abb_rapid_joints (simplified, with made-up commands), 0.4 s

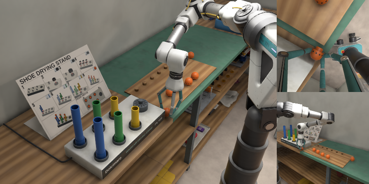R joints 51 78 -82 129 -117 68 97, 289 -263 850, 5 6 -100, -75 67 0, 23, tips 0 -47 199, 3 1 200, -4 1 199. Torso joints 440. Base. Camera 578 773 1742, -10 -80 -58, -99 12 1
MoveAbsJ [50.9,77.8,-81.7,129.3,-117.1,67.8,97.1], v10, fine, tool0;
g_MoveTo 23.2;
Set_thumb [0.0,-46.9,198.5];
Set_index [3.1,1.3,199.7];
Set_middle [-3.6,0.7,199.4];
Set_torso [440.1];
Set_base [0.0,0.0,0.0];

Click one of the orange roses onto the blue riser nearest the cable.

MoveAbsJ [53.7,80.0,-78.9,132.4,-112.6,71.1,96.5], v80, fine, tool0;
g_MoveTo 49.5;
Set_thumb [0.0,-18.6,193.7];
Set_index [-32.6,-18.9,178.7];
Set_middle [32.2,-18.6,178.4];
Set_base [0.0,-0.1,0.0];
